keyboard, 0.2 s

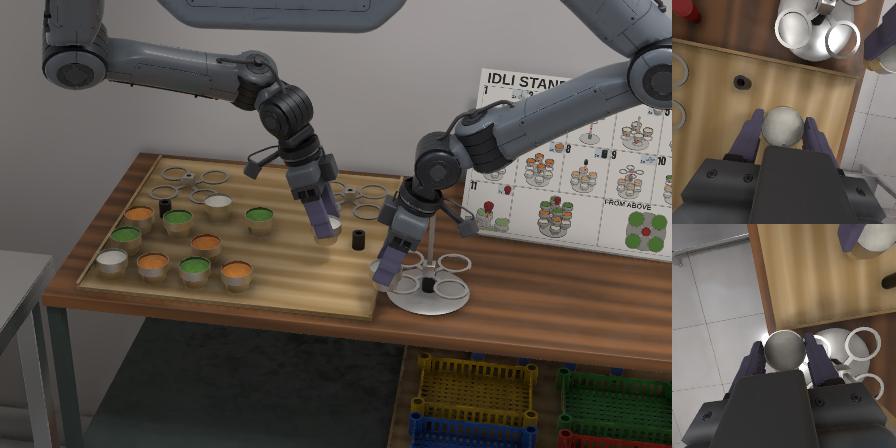R 94 957 1497, -34 94 6, 16 -1 99, 52. L 1 956 1632, 33 94 -6, -16 -1 -99, 52. Base. Camera 1057, 1 51 86, 100 -2 0

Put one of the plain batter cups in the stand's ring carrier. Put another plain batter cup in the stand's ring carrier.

R> d41 r1 s8 x2 L> d47 f2 s6 x2
